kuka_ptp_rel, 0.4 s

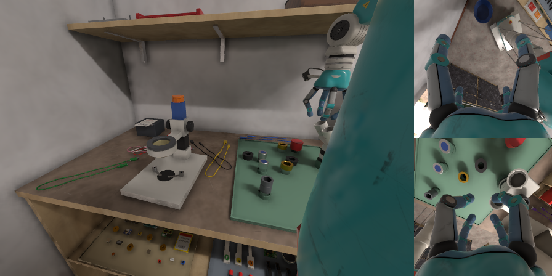R joints 32 138 -87 112 -51 43 -46, 127 -654 217, 1 0 -100, -98 -21 -1, 45, tips 0 -29 123, 29 0 123, 0 29 123, -29 0 123. L joints 100 76 -58 103 -60 115 -16, 373 303 486, -5 0 -100, 28 -96 -2, 126, tips 0 73 123, 73 0 123, 0 -73 123, -73 0 123. Torso joints 534. Base. Head -53 24. Camera 132 -73 342, 55 -73 -41, -80 -61 0

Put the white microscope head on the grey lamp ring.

R: PTP_REL {A1 8.06, A2 -3.39, A3 -16.50, A4 -13.64, A5 7.76, A6 0.74, A7 -27.90}
R: GRIP(45.2)
L: PTP_REL {A1 -0.04, A2 0.06, A3 0.01, A4 0.00, A5 -0.01, A6 -0.01, A7 -0.07}
